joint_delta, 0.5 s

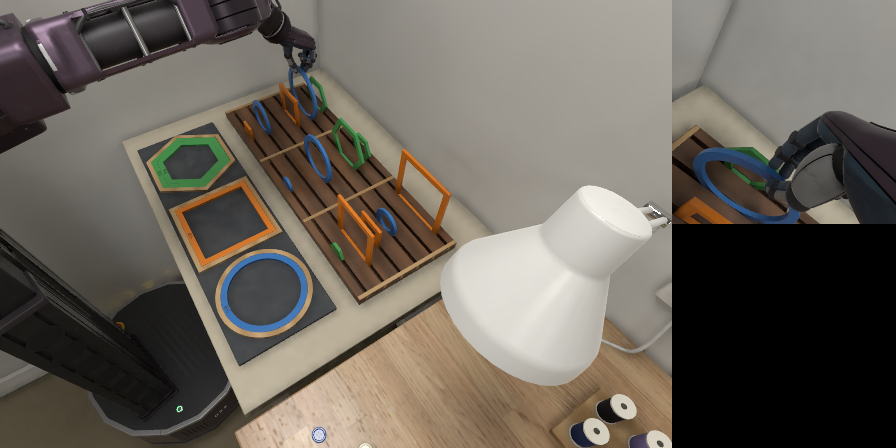R joints 92 14 -120 70 61 -55 90, 642 -60 1009, 0 0 -100, 97 -26 0, 7, tips 12 29 104, 20 49 105, 6 49 105, -8 34 55, -18 33 50. Torso joints 795. Base. Camera 78 -711 1567, 42 40 -82, 68 -73 -1

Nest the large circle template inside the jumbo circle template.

R500501501502498499501493t501509498i499494499m499495499r500500499l500500499
